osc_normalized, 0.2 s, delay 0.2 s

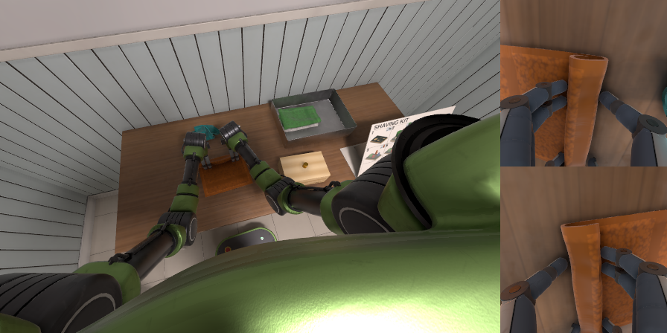R 570 -78 23, -21 0 -98, -98 0 21, 43, tips 0 -30 146, 12 30 146, -12 30 146. L 570 68 23, -21 0 -98, 98 0 -21, 42, tips 0 30 145, 12 -29 146, -12 -29 146. Base. Camera 92 -19 875, 41 -13 -90, -31 -95 0

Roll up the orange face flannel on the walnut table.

[-0.002, 0.001, 0.004, 0.003, 0.053, 0.000, 0.91, 0.000, 0.054, -0.022, 0.000, -0.047, -0.017, 0.000, -0.047, -0.017, 0.005, 0.000, 0.002, 0.003, 0.051, 0.000, 1.00, 0.000, -0.037, -0.008, 0.000, 0.037, -0.003, 0.000, 0.037, -0.003, 0.000, 0.000, 0.000]
